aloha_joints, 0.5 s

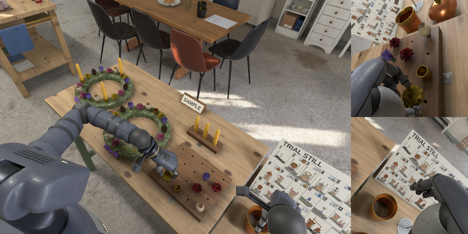R joints 92 82 -65 119 81 -83 37, 469 -363 216, 0 0 -100, 100 0 0, 96, tips 15 -12 123, 21 106 124, 4 106 125, -13 107 122, -28 104 102. L joints 74 35 -78 122 64 -66 26, 425 -5 54, 0 0 -100, -48 88 0, 17, tips 15 -24 124, 16 -70 125, 7 -43 68, -9 -40 60, -21 -40 55. Torso joints 648. Base. Camera 104 -287 869, 53 42 -73, 65 -76 4
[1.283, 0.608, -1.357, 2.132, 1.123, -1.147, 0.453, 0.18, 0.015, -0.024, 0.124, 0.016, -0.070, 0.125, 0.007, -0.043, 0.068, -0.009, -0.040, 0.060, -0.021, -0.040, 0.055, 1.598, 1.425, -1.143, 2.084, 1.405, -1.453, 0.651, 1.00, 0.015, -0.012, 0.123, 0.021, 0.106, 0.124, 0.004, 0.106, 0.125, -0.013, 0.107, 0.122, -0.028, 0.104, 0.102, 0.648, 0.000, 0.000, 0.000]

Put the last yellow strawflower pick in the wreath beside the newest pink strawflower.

[1.377, 0.793, -1.250, 2.064, 1.419, -1.162, 0.187, 0.03, 0.015, -0.032, 0.123, 0.016, -0.063, 0.123, 0.007, -0.043, 0.064, -0.009, -0.041, 0.057, -0.021, -0.041, 0.052, 1.596, 1.426, -1.145, 2.086, 1.403, -1.449, 0.651, 1.00, 0.015, -0.012, 0.123, 0.021, 0.106, 0.124, 0.004, 0.106, 0.125, -0.013, 0.107, 0.122, -0.028, 0.104, 0.102, 0.649, 0.000, 0.000, 0.000]
